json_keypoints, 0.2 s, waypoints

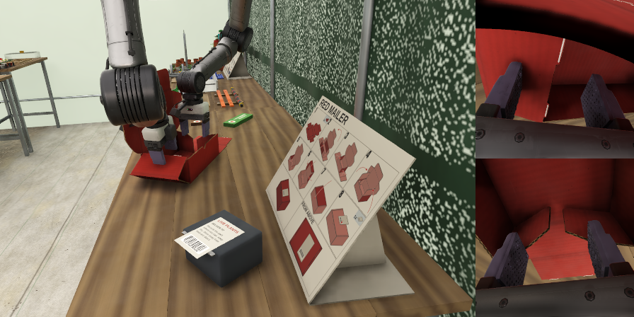R 192 -101 887, 0 1 -100, 95 33 0, 68. L 126 99 890, 7 -20 -98, 32 -92 22, 68. Base. Camera -653 741 1277, 57 -72 -39, -80 -60 -4
{"right": {"points": [192.0, -102.1, 1006.7, 149.9, -115.2, 886.7, 233.2, -86.4, 886.7]}, "left": {"points": [117.6, 124.0, 1007.2, 140.6, 59.0, 899.6, 112.4, 139.9, 880.5]}, "base": [0.0, 0.0, 0.000]}

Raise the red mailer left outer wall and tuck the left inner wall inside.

{"right": {"points": [192.2, -102.5, 1001.3, 149.4, -115.6, 881.4, 233.5, -86.7, 881.2]}, "left": {"points": [104.4, 161.5, 1003.7, 136.2, 70.0, 920.4, 110.9, 142.1, 877.6]}, "base": [0.1, -0.1, 0.000]}
